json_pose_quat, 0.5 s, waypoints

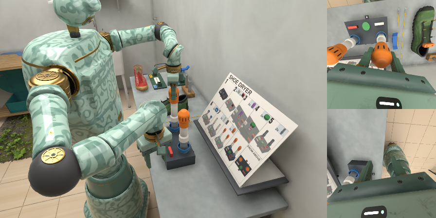R 353 -269 220, 0 0 -100, -82 -57 0, 52. L 405 79 292, -1 1 -100, 3 100 1, 48. Base. Camera 443 -743 772, -9 82 -57, 100 8 -5
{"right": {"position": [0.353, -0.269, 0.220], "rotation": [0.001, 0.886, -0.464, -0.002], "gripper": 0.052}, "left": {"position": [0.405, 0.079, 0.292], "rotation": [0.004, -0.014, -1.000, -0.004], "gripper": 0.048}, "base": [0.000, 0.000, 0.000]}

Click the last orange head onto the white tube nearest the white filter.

{"right": {"position": [0.354, -0.269, 0.220], "rotation": [-0.002, 0.888, -0.459, -0.004]}, "left": {"position": [0.405, 0.079, 0.282], "rotation": [0.006, -0.015, -1.000, -0.005], "gripper": 0.038}}
